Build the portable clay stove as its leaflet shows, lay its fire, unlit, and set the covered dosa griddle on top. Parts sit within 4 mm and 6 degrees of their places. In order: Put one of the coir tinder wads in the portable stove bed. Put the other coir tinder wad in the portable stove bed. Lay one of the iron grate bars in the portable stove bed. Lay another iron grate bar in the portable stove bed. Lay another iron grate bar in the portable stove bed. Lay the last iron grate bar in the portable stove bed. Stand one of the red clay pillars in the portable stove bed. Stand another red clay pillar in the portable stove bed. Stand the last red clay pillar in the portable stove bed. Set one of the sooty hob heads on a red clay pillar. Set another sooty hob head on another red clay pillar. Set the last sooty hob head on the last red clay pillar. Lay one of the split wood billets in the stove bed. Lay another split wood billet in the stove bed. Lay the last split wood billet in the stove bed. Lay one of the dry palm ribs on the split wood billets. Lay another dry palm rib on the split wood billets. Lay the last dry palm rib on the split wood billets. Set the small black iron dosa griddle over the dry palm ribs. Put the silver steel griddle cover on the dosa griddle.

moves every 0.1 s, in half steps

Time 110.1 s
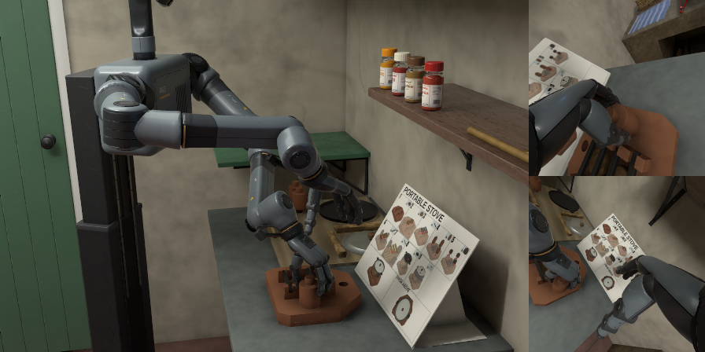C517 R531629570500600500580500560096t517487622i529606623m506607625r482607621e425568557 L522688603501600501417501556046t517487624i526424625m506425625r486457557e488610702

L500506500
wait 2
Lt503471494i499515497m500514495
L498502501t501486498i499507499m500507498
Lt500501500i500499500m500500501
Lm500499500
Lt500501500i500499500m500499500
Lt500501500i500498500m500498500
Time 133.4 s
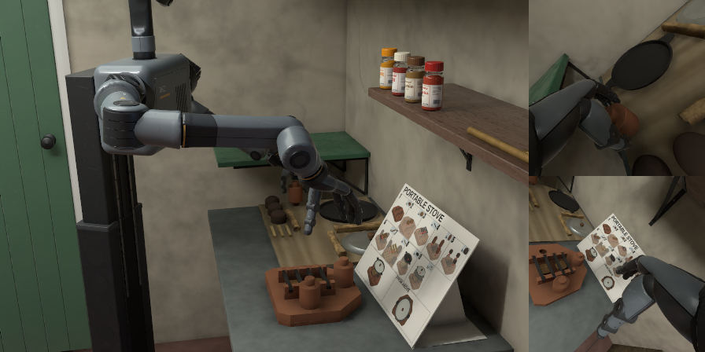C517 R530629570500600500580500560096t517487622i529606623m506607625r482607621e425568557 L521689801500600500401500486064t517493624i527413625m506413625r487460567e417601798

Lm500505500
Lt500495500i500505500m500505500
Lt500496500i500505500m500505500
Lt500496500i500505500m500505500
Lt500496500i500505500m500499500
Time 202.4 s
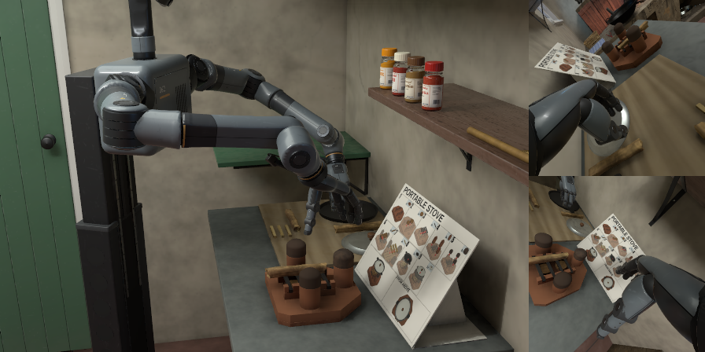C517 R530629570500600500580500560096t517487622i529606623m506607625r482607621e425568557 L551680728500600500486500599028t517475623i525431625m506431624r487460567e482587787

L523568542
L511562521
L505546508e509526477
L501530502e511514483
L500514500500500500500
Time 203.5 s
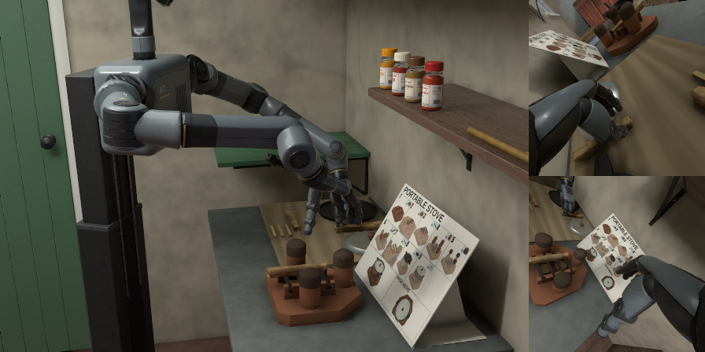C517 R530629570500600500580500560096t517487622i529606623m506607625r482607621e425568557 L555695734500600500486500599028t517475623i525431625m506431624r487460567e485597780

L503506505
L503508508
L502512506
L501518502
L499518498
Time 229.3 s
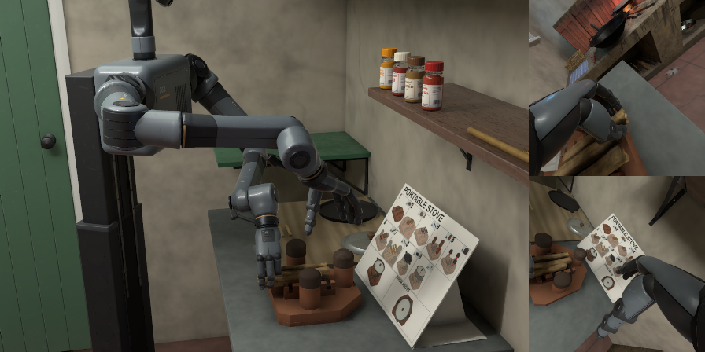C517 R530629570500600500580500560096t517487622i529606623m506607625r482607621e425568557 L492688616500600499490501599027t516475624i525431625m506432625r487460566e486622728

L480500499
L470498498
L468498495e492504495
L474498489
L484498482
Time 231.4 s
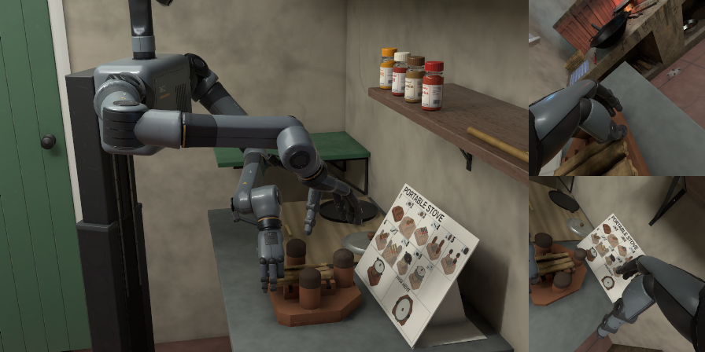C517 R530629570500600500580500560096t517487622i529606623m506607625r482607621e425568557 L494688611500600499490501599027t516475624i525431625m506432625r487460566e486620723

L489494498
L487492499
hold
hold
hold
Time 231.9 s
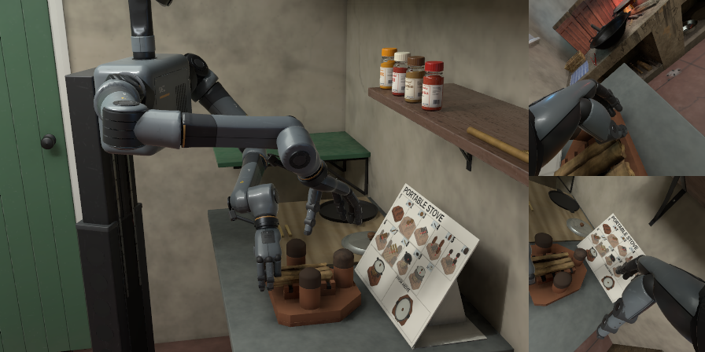C517 R530629570500600500580500560096t517487622i529606623m506607625r482607621e425568557 L492687611501600499490501599027t516475624i525431625m506432625r487460566e486621723

L500480500t500495500i499506500m500506500
L502456506500498500500
L505434526500494500500t500495500
L508426549500488500500t501497499i500503499m500502499
L512440578500478500500t501493498i500504499m500504498r500500498e509494580
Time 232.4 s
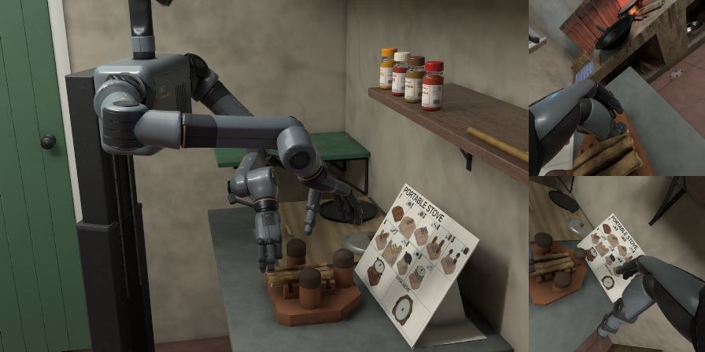C517 R530629569500600500580500560096t517487622i529606623m506607625r482607621e425568557 L493674616501600499485501599015t517469623i525437625m506438625r487460566e489619731

L516460599501472502500t500499500i500501500m500500499r500500501
L517478608501466502500i500499501m500499501r500500501
L517492608503464501500i500498500m500498501
L517502603502462499500i500499500
L516508599502460499500
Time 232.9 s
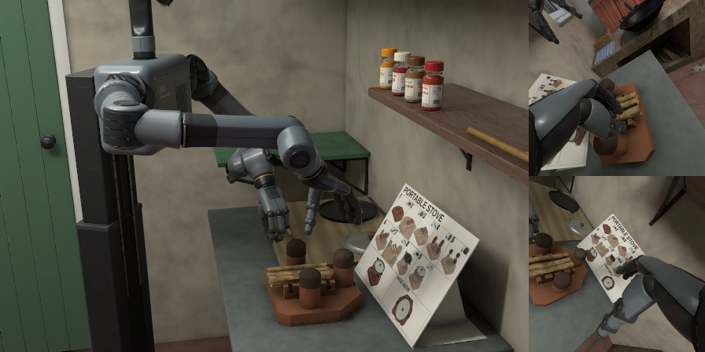C517 R531629570500600500580500560096t517487622i529606623m506607625r482607621e425568557 L498668644501600499455501589014t517468623i525438625m506438625r487460567e482620756

L516512595501462502500
L516514595501462502500
L515514593502462499500e453492564
L513514589502462499500e454488558
L514514588502460499500e451488553
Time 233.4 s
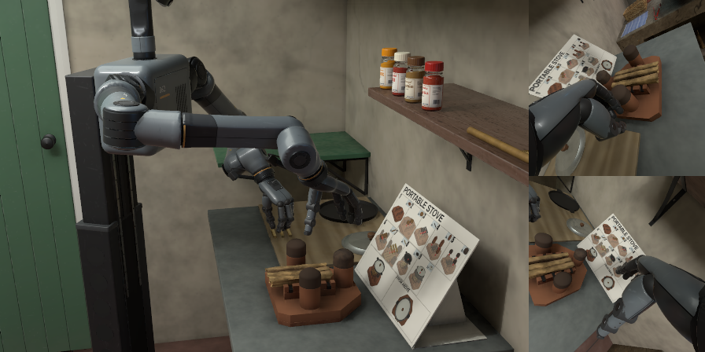C517 R530629570500600500580500560096t517487622i529606623m506607625r482607621e425568557 L502671669500600499426501567014t517468623i525437625m506438625r487460567e468619775

L514514588501460502500
L514514588501462502500
L514514588502462499500
L515514590502462499500
L515514593502462499500e460470541
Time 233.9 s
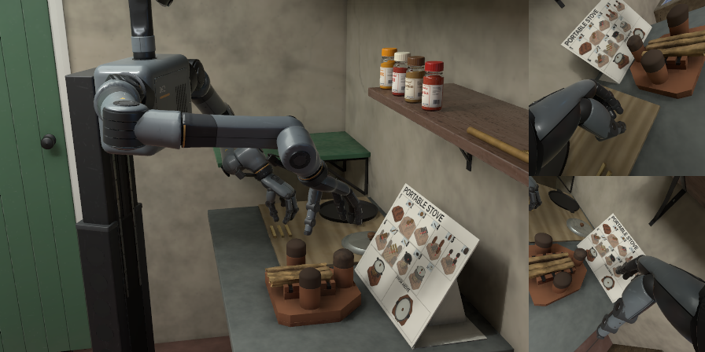C517 R530629570500600500580500560096t517487622i529606623m506607625r482607621e425568557 L506675693500600499407500536014t517468623i525437625m506438625r487460567e454614788

L514514596502462499500e463466538
L516516599502462499500e463466536
L517522603500464500500
L517528603500466500500
L516538599502468499500
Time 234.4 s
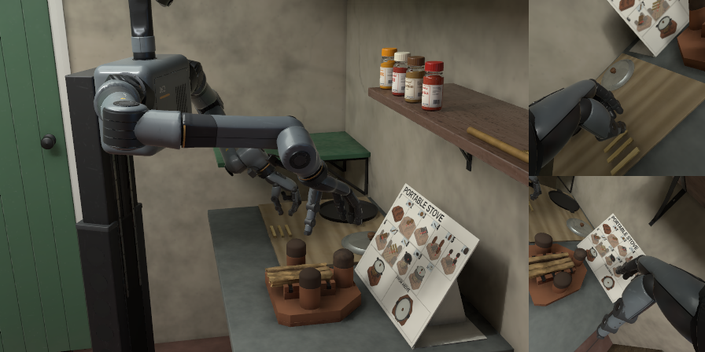C517 R530629570500600500580500560096t517487622i529606623m506607625r482607621e425568557 L510680721500600499400500502014t517468623i525437625m506438625r487460567e444604798

L515550590502474499500e476486511
L510558567500482500500e485498503
L508560542500490500500
L503548519502494499500
L500532504
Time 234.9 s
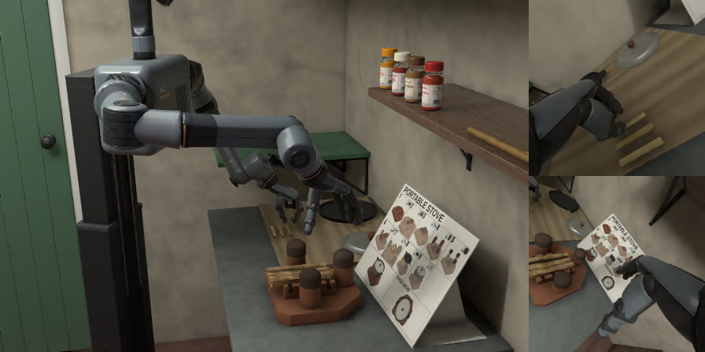C517 R531629570500600500580500560096t517487622i529606623m506607625r482607621e425568557 L513694737500600500401500487014t517468623i525437625m506438625r487460567e439605798

L499518498
hold
hold
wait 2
L498502501
L498506501
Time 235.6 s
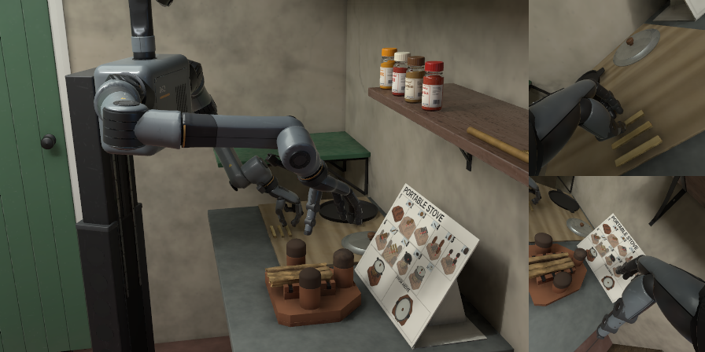C517 R530629570500600500580500560096t517487622i529606623m506607625r482607621e425568557 L512697737501600500401501486014t517468623i525437625m506438625r487460567e439607796

L499512498
L499514498
L500512500
L501512502
L500508500
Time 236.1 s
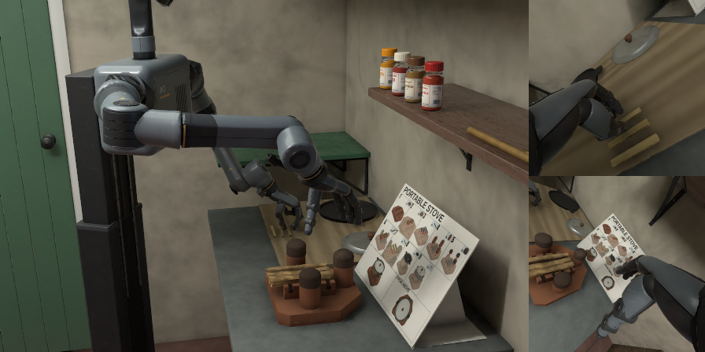C517 R530629570500600500580500560096t517487622i529606623m506607625r482607621e425568557 L513700737501600500401501486014t517468623i525437625m506438625r487460567e438609795

L497506499
L500504500
L501504502
L501504502
L500506500
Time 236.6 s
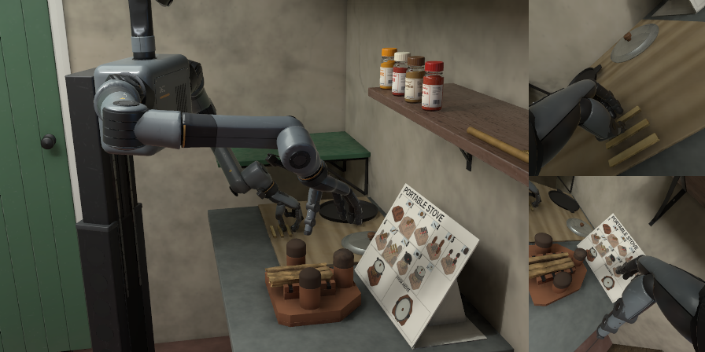C517 R530629570500600500580500560096t517487622i529606623m506607625r482607621e425568557 L513701737501600500401501486014t517468623i525437625m506438625r487460567e438610795

hold
hold
hold
Lt501498500i500503500m500503500
Lt501496500i500505500m500505500
Li499505500m500505500
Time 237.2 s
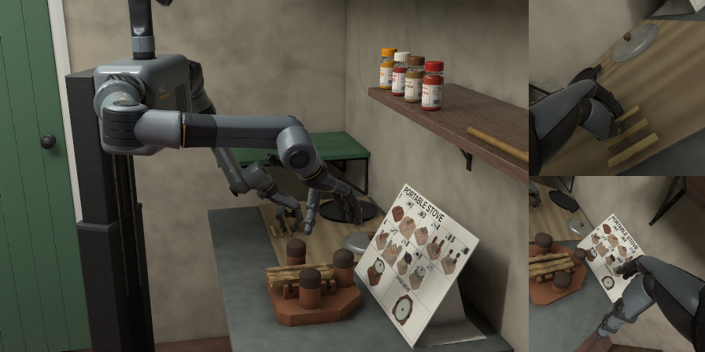C517 R530629570500600500580500560096t517487622i529606623m506607625r482607621e425568557 L513702736501600500401501487011t516468624i525440625m506440625r487460567e438610795

Lt500495500i499506500m500505500
Lt500499500i499506500m500505500
Lt501497499i500502499m500501499
Lt501492497i500503498m500502498r500500498
Lt502486496i500504498m500503498r500500497
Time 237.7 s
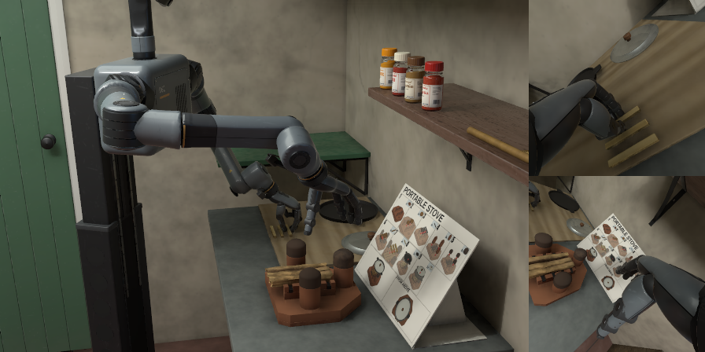C517 R530629570500600500580500560096t517487622i529606623m506607625r482607621e425568557 L513701736501600500401501487007t516468624i524444625m506444625r487460567e438610795

Li500505498m500504498r500500497
Lm500505498r500500497
Li499506498r500500497
Lr500500497
Lr500500497
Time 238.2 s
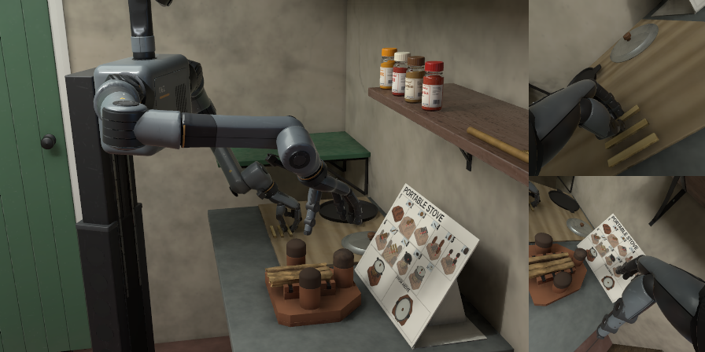C517 R530629570500600500580500560096t517487622i529606623m506607625r482607621e425568557 L512702736501600500401501486006t516465623i524443625m506443624r487460561e438610795

L501500502
L500482500r500499497
L501458494e507476515
L500432478e515472516
L499418458r500499499
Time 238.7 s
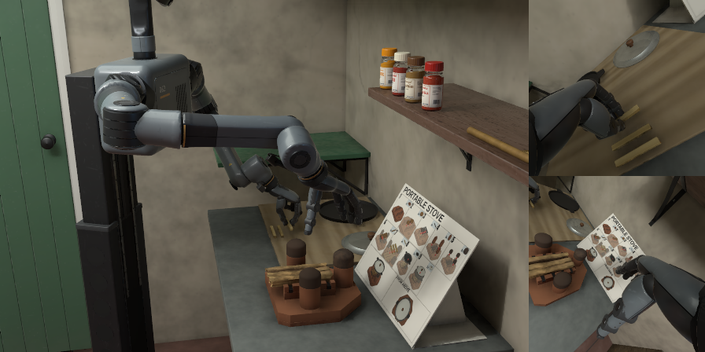C517 R531629570500600500580500560096t517487622i529606623m506607625r482607621e425568557 L513693735501600500401501486005t517465623i524443625m506443625r487459557e440606797

L498420435
L499430417
L500442405e536548460
L500452400e542558447
L499460396e543564434
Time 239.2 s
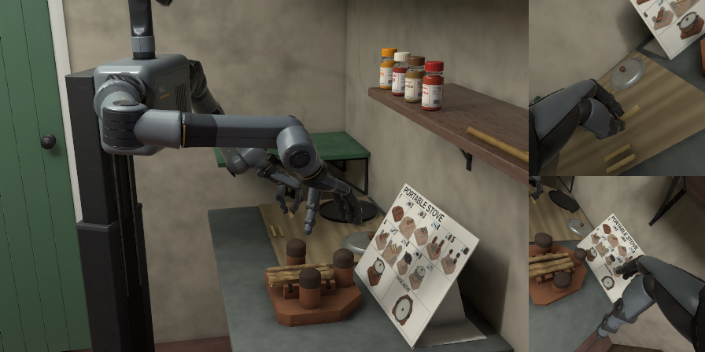C517 R530629570500600500580500560096t517487622i529606623m506607625r482607621e425568557 L513675712501600500401501486005t517465623i524443625m506443625r487458557e447615789

L498466394e544564421
L499470391499500503500e546558413
L498472390e546552406
L499476391e543542401
L499476391e541532397
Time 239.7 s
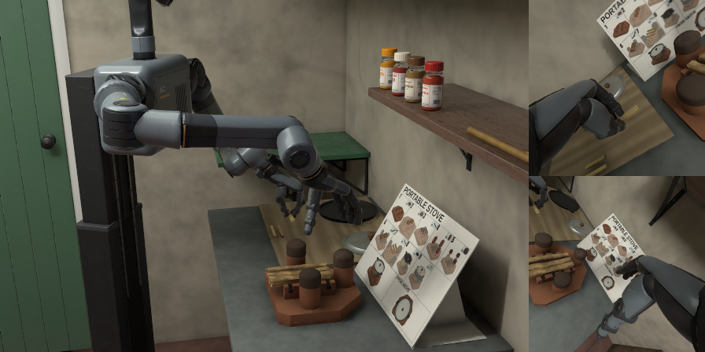C517 R530629570500600500580500560096t517487622i529606623m506607625r482607621e425568557 L512667683500600500401500486005t517465623i524443625m506443625r487458557e460630765

L499476391e540524396
L499478391e536516393
L499482391e530506395
L498486390e525498395
L498494390e521492396
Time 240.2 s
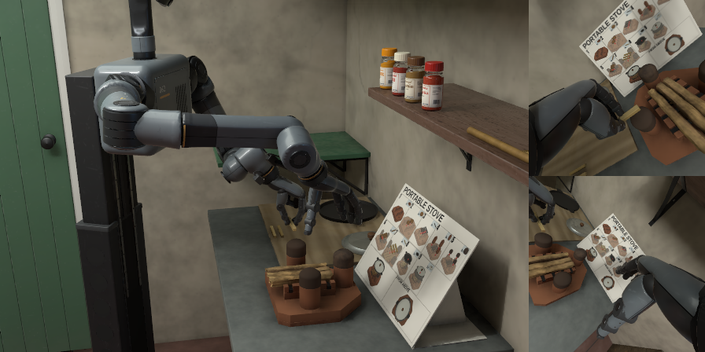C517 R530629570500600500580500560096t517487622i529606623m506607625r482607621e425568557 L512662656500600501401500486005t517465623i524443625m506443625r487458557e469633736

L499506391e514486400
L499524396e505482409
L498540408497500499500e498482423
L497556437e493488449
L500564467
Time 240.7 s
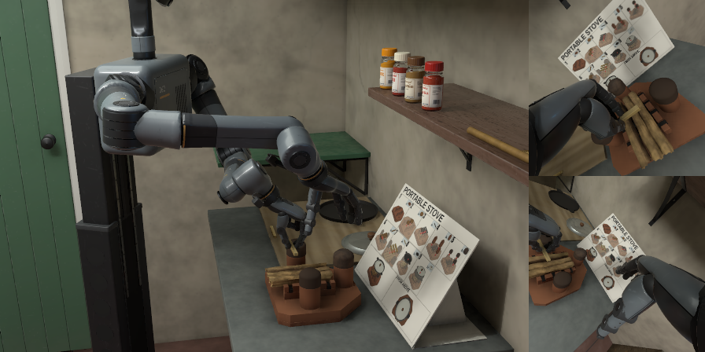C517 R530629569500600500580500560096t517487622i529606623m506607625r482607621e425568557 L512670627500600501401500486005t517465623i524443625m506443625r487458557e470629712

L501552490
L501536502
L500518504
hold
L500500500
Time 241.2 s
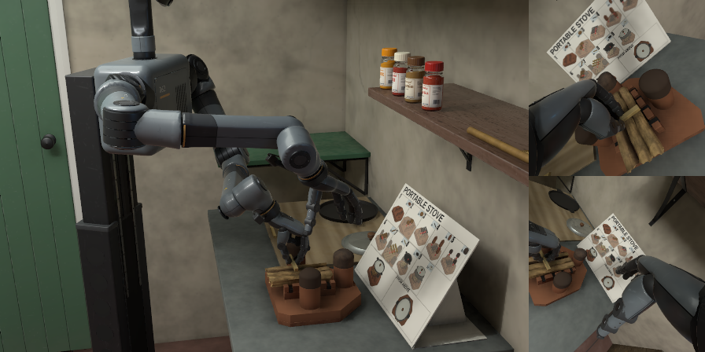C517 R530629570500600500580500560096t517487622i529606623m506607625r482607621e425568557 L512678626500600500401500486005t517465623i524443625m506443625r487458557e469629711

hold
hold
hold
L502504499499502503500
L502508499499506506500
L502510499
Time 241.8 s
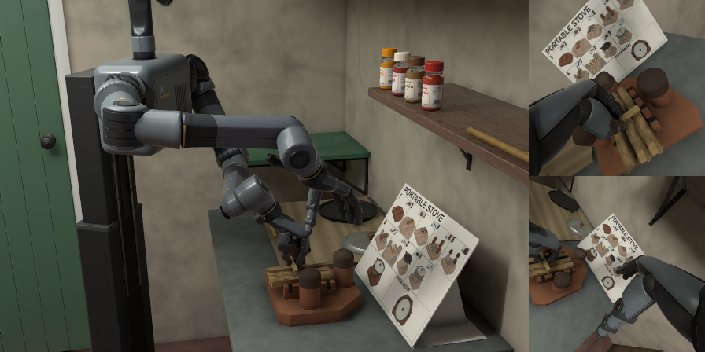C517 R530629570500600500580500560096t517487622i529606623m506607625r482607621e425568557 L512679625498600499401498489005t517465623i524443625m506443625r487458557e469629712

L502512499501502502500
L500512500
L500510500
L498510501
L498508501
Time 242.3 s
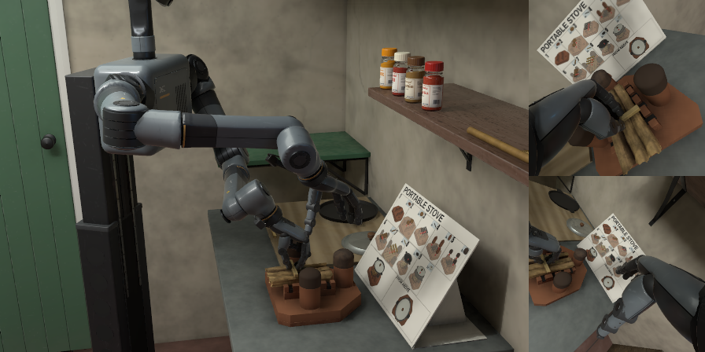C517 R530629570500600500580500560096t517487622i529606623m506607625r482607621e425568557 L512682625497600500401497489005t517465623i524443625m506443625r487458557e469629711

hold
L500502500
hold
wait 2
Lt500495499i500504499m500503499
Lt500501500i500501500m500501500
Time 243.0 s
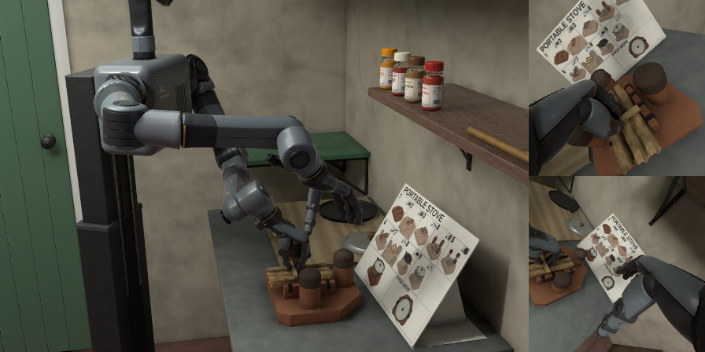C517 R530629570500600500580500560096t517487622i529606623m506607625r482607621e425568557 L512683625497600500401497489006t516466624i524443625m506443625r487458557e469629711

Li500499500m500499500
Lt500501500i500498500m500498500
Lt500501500i500497500m500497500
Lt500502500i500497500m500497500
Li500497500
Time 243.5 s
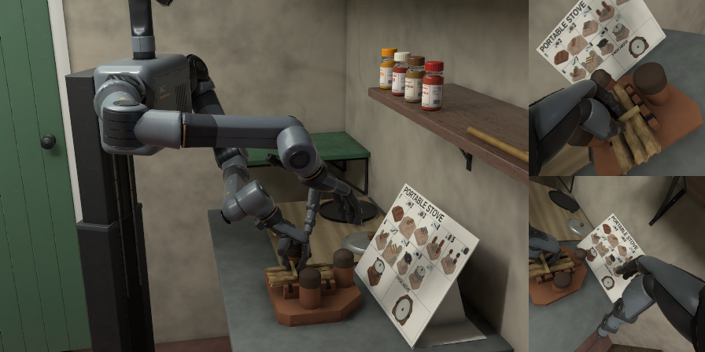C517 R530629570500600500580500560096t517487622i529606623m506607625r482607621e425568557 L512683625497600500401497489011t516468624i525440625m506440625r487458557e469629711

Lt500501500
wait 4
Lt500499500
hold
L500488500
L501468502
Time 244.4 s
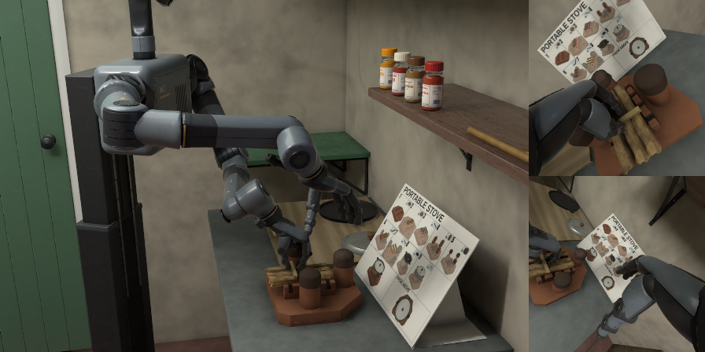C517 R530629570500600500580500560096t517487622i529606623m506607625r482607621e425568557 L512681625497600500401497489013t516468624i525438625m506439625r487458557e469629711

L503446512i500499500m500499500r500501504
L503428531r500501505e516502528
L506432558r500501505e515508550
L511450583r500501506e508514571
L510472601500498500500t501501500e499516587
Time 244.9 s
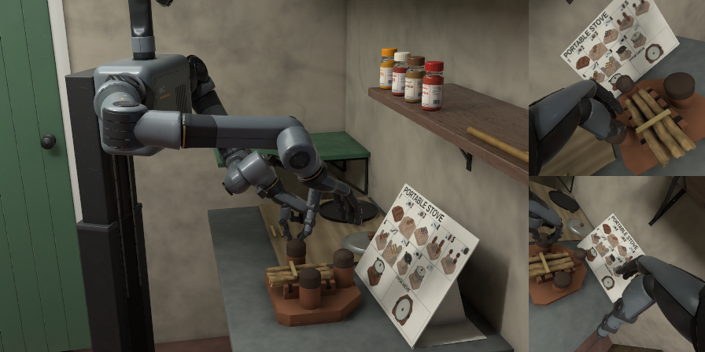C517 R530629570500600500580500560096t517487622i529606623m506607625r482607621e425568557 L514666637498600499401498489014t516468624i525438625m506438625r487460563e471631722

L510488608r500500503e491512596
L510502611e483508599
L507510610502500499500r500500501e477502601
L502516610e473496601
L501520609502498499500e469490599
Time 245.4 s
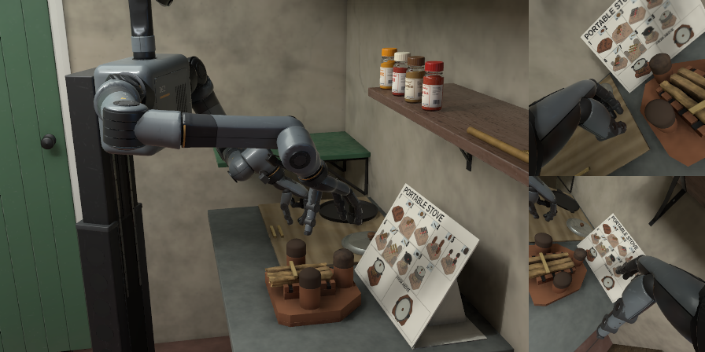C517 R530629570500600500580500560096t517487622i529606623m506607625r482607621e425568557 L516667669498600499401498488015t517469624i525438625m506438625r487460567e466633750

L499522608e463484598
L495522606502498499500e459476598
L493524607e455466596
L490522606e451456594
L486522607e451448589
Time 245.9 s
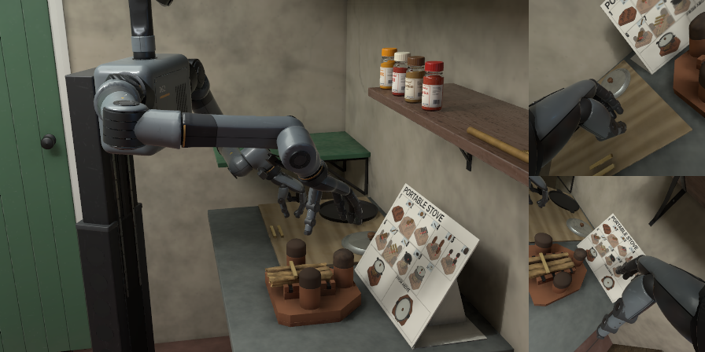C517 R530629570500600500580500560096t517487622i529606623m506607625r482607621e425568557 L513673699499600500401499487015t517469624i525438625m506438625r487460567e454625777

L483524606501498497500e450440585
L482528605
L481532603
L479540597
L481552591e464444540
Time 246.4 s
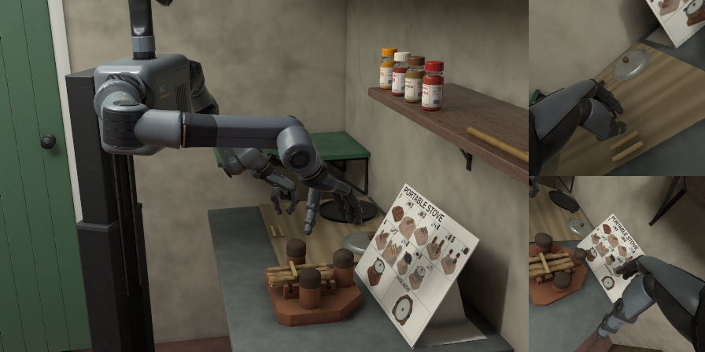C517 R530629570500600500580500560096t517487622i529606623m506607625r482607621e425568557 L508682726500600500401500487015t517469624i525438625m506438625r487460567e440607796

L485560572e475466524
L491562549e482494505
L494554528e487512494
L497542509e492518491
L498524501e497514492
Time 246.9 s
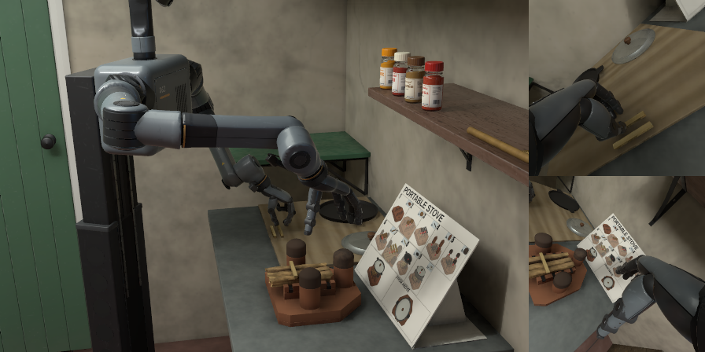C517 R530629570500600500580500560096t517487622i529606623m506607625r482607621e425568557 L506696736500600500401500487015t517469624i525438625m506438625r487460567e436605798

L500508500
L500502500
hold
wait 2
L499502498502502499500
L497506499
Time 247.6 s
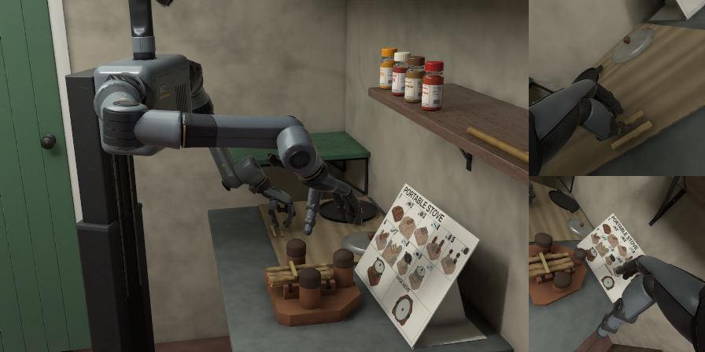C517 R530629570500600500580500560096t517487622i529606623m506607625r482607621e425568557 L506697735500600500401500487015t517469624i525438625m506438625r487460567e436606797

L498512501
L498514501
L500512500
L500510500
L501508502
